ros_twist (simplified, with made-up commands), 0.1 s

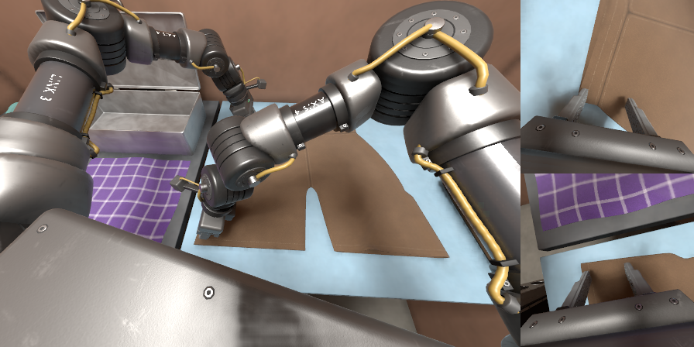R 252 207 882, -10 37 -92, 97 25 0, 60. L 641 200 881, 10 -40 -91, -97 -25 0, 68. Base. Head 17 54. Camera 120 22 1349, 56 17 -81, 30 -96 0

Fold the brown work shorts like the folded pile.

right_twist: {linear: {x: -0.006, y: 0.008, z: -0.030}, angular: {x: 0.00, y: 0.00, z: 0.00}}
right_gripper: {position: 0.060}
left_twist: {linear: {x: -0.008, y: -0.005, z: -0.022}, angular: {x: 0.02, y: 0.02, z: 0.03}}
left_gripper: {position: 0.060}
cmd_vel: {linear: {x: 0.000, y: 0.000}, angular: {z: 0.00}}
head: {pan: 0.00, tilt: 0.00}
